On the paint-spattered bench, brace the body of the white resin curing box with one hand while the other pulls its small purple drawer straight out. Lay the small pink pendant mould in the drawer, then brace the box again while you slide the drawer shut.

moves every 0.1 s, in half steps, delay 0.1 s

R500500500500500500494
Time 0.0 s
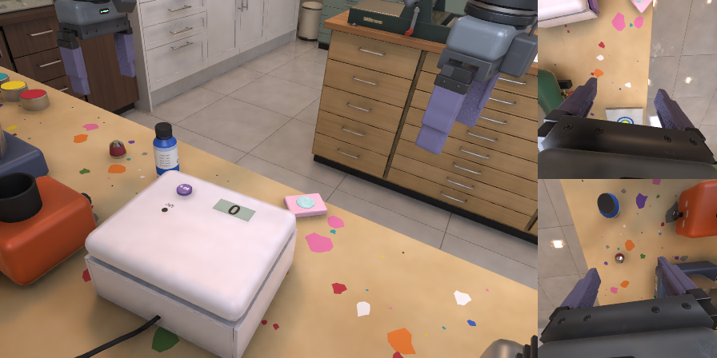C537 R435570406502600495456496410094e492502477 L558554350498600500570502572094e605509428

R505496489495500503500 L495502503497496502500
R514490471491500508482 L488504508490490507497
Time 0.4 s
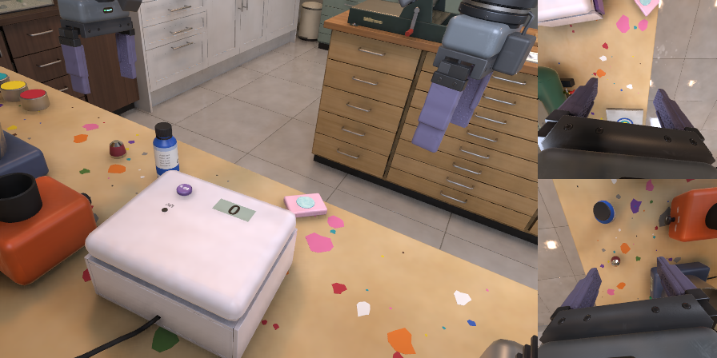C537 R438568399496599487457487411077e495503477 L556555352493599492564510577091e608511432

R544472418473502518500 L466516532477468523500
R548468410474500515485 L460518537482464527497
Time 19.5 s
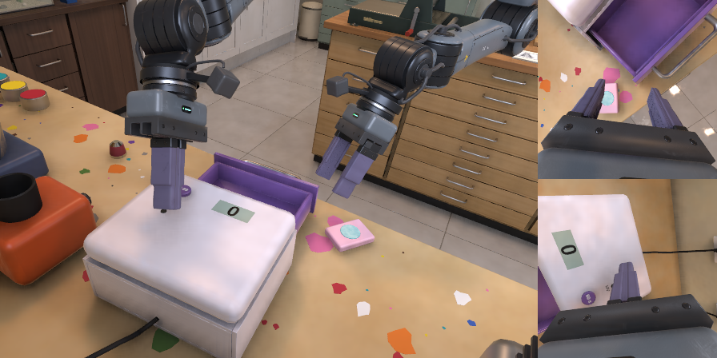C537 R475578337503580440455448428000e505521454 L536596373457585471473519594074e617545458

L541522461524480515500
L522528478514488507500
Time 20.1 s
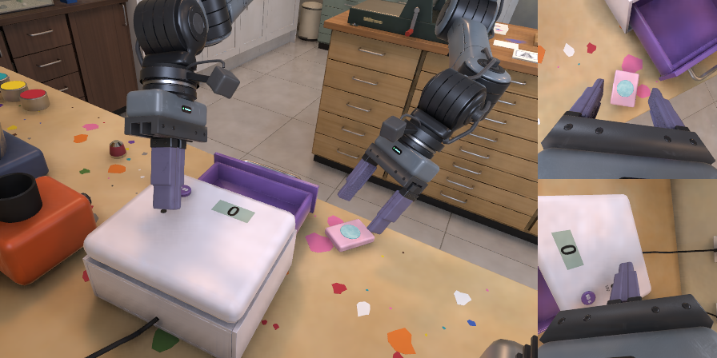C537 R475578337503580440455447428000e505521454 L544601365452585479459500591074e605544457

L500500500
hold
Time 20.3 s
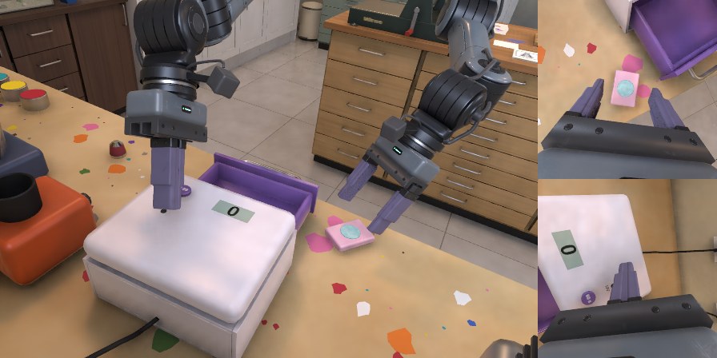C537 R475578337503580440455447428000e505521454 L544601365451585479459500591077e605544457

hold
hold
L496514498500500500497
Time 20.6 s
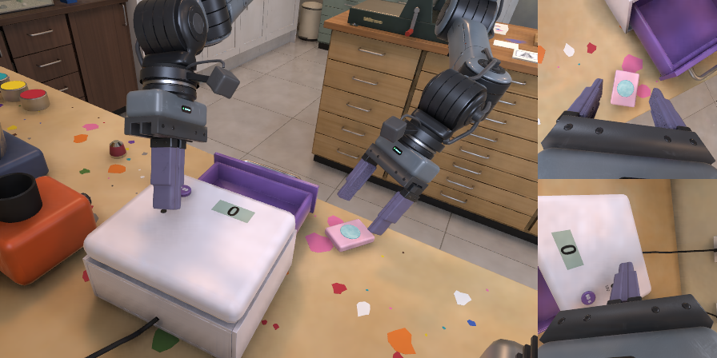C537 R475578337503580440455447428000e505521454 L544601365452585479459500591077e605544457

L492528496
L491534494
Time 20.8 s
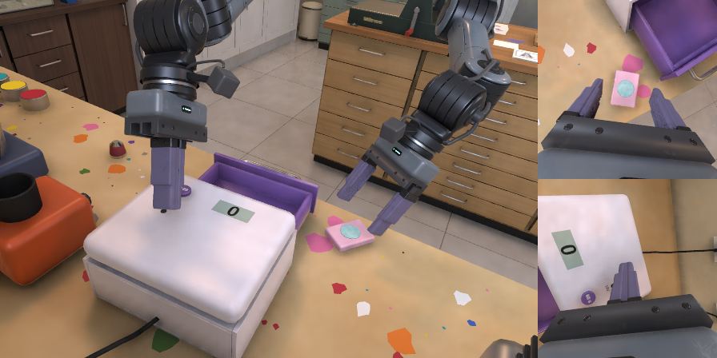C537 R475578337503580440455447428000e505521454 L543603365451585479459499591077e606544456

L491534494500498500500
L492532496
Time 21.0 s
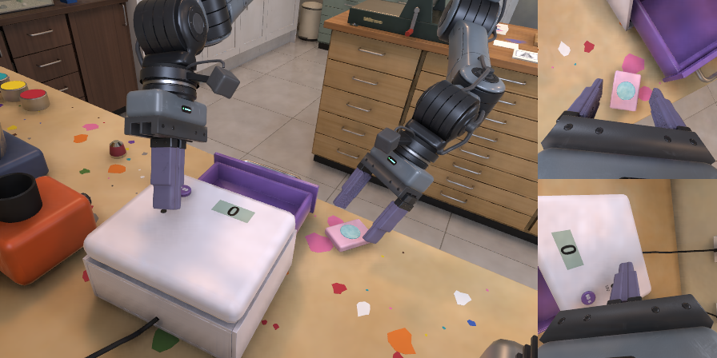C537 R475578337503580440455447428000e505521454 L542607364452585479459499591074e606544454

L492528498499498498494e510502486
L496516498
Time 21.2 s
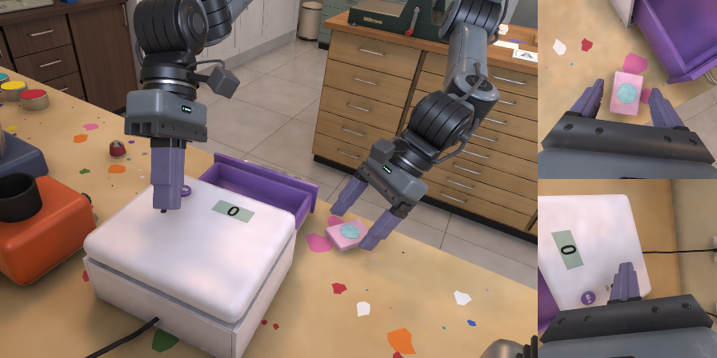C537 R475578337503580440455447428000e505521454 L541610364452585478458499591068e607545453

L502506499500500500500
hold
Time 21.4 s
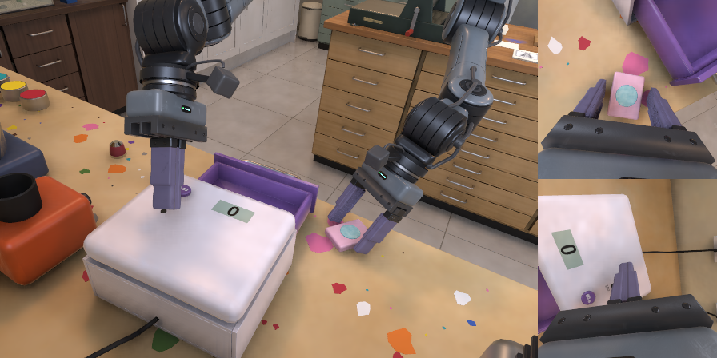C537 R475578337503580440455447428000e505521454 L541612364452585478458500591068e607545453

L498500501500500500462
hold
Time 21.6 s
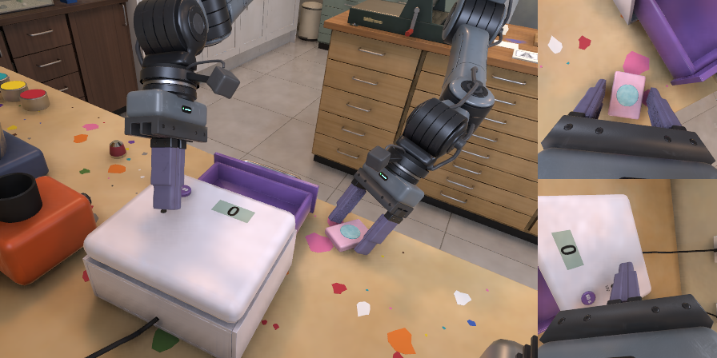C537 R475578337503580440455447428000e505521454 L541612364452585478458500591061e607545453

hold
hold
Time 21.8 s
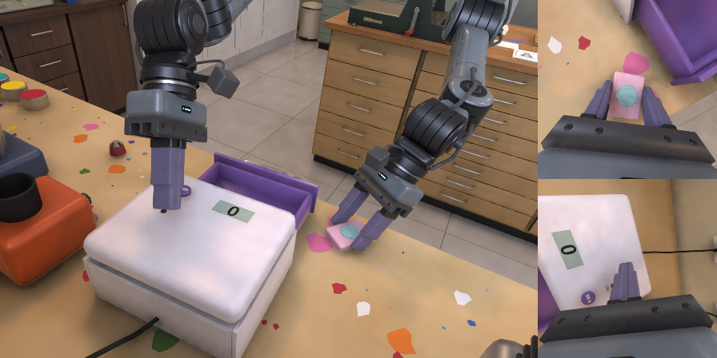C537 R475578337503580440455447428000e505521454 L541612364452585478458500591049e607545453

hold
hold
L491476501
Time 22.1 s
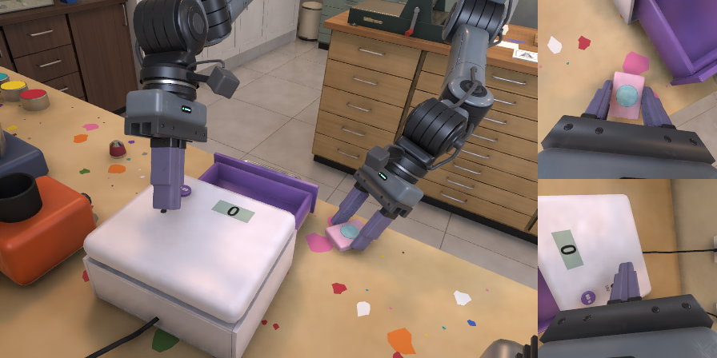C537 R475578337503580440455447428000e505521454 L541612364452585478458500591049e607545453

L479450502
L466428503
